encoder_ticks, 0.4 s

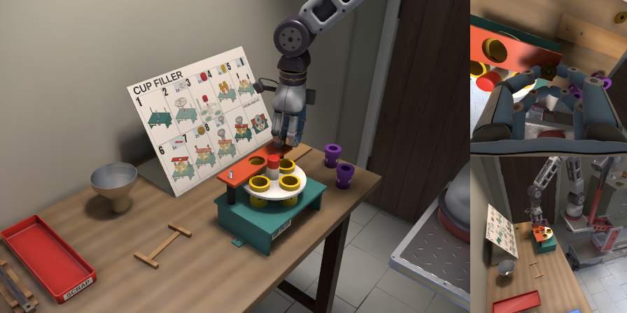R joints -20 14 121 -1 45 91, 704 145 166, 0 -1 -100, 32 -95 1, 19, tips 18 -17 147, 18 18 146, -18 7 143, -18 -6 143. Torso joints 374. Base. Camera 237 836 657, 57 -61 -55, -74 -68 -1
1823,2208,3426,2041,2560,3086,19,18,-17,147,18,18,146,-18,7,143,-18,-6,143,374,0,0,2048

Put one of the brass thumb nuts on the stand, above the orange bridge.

1803,2220,3409,2045,2564,3734,4,19,-5,142,18,2,141,-18,2,141,-18,0,140,374,0,0,2048
